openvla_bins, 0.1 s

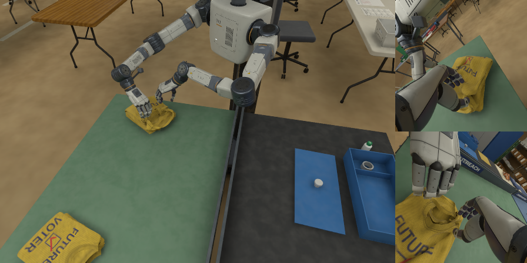R -273 -102 1319, 0 70 72, 77 45 -45, 37, tips 15 21 124, 21 73 125, 4 73 125, -13 74 122, -28 76 109. L -166 -175 1373, -6 70 71, 100 5 3, 39, tips 15 -20 124, 21 -74 125, 4 -74 125, -13 -75 122, -27 -77 110. Camera 1769, 0 -70 -71

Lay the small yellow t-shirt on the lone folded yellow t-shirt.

129 129 128 128 128 128 100 128 128 128 128 128 128 128 128 128 128 128 128 128 128 128 129 129 128 128 118 119 106 128 128 128 128 128 128 128 128 128 128 128 128 128 128 128
